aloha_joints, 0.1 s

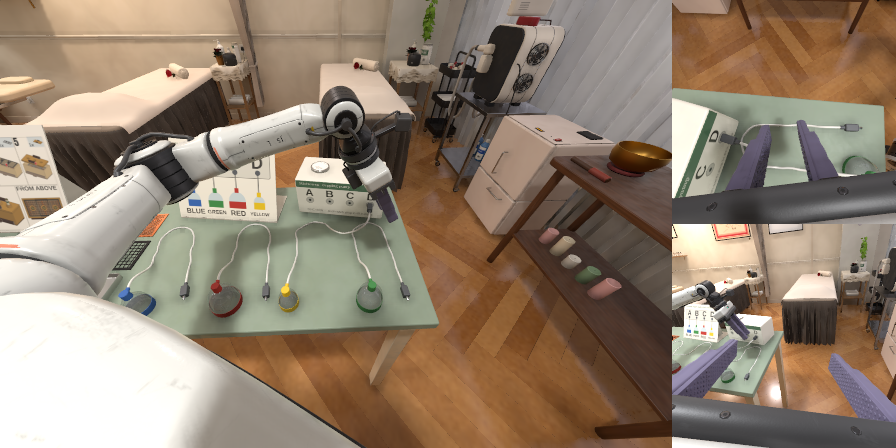R joints -12 53 71 121 -59 89 -9, 343 -374 1155, 70 66 -28, 62 -75 -23, 128. L joints 78 38 -70 97 -102 77 8, 560 101 931, 31 -34 -89, -74 -67 -1, 37. Torso joints 312. Base. Head 26 45. Camera 143 36 1284, 64 31 -70, 44 -90 0
[1.366, 0.671, -1.214, 1.696, -1.778, 1.344, 0.142, 0.29, -0.205, 0.919, 1.243, 2.107, -1.038, 1.546, -0.154, 1.00, 0.312, 0.000, 0.000, 0.000, 0.451, 0.780]

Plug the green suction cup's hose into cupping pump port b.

[1.345, 0.671, -1.179, 1.654, -1.639, 1.333, -0.186, 0.29, -0.205, 0.920, 1.242, 2.107, -1.038, 1.546, -0.154, 1.00, 0.312, 0.000, 0.000, 0.000, 0.449, 0.780]
